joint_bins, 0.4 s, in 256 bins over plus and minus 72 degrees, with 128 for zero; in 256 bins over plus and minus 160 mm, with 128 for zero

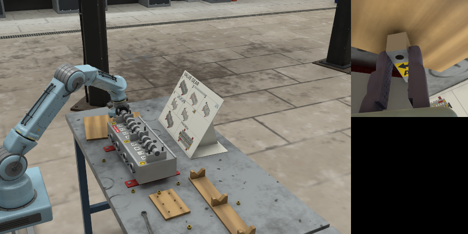R joints -14 41 19 82 -48 72 79, 610 219 49, 10 -18 -98, 83 55 -1, 19. Torso joints 438. Base. Camera 71 -1447 922, 40 81 -43, 90 -44 1

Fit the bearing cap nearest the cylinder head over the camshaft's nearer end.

122 122 130 111 123 156 115 0 128 128 128 128
